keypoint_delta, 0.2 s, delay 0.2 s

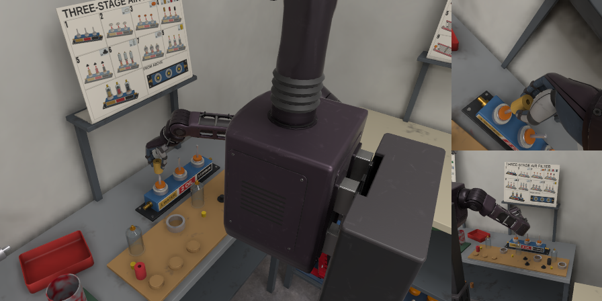R -204 687 891, 0 100 0, -86 0 51, 21, tips 12 21 104, 20 54 105, 5 54 105, -9 36 47, -18 35 43. Base. Camera 852, 1 58 82, 100 -2 0

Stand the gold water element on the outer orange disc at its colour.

R500507500487499509513499493t500514496i499493498m500495498r500499500l500500500 B500500500
